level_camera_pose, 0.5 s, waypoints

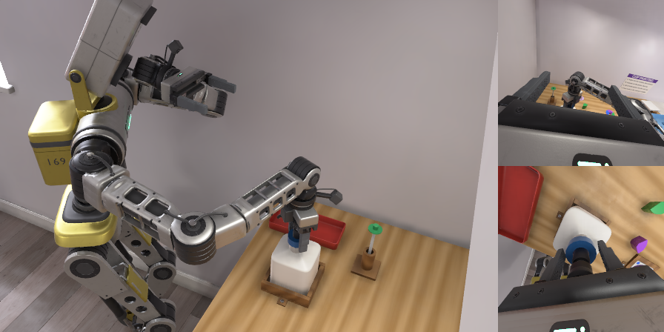R 123 848 803, 0 100 0, 28 0 -96, 61. L -73 518 929, 86 7 -50, -50 -3 -86, 110. Base. Camera 1020, 0 61 79, 100 0 0
R531712451500600500528500404061 L482630482586507450450497414110 B500500500

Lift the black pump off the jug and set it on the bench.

R531707451522597501513498401054
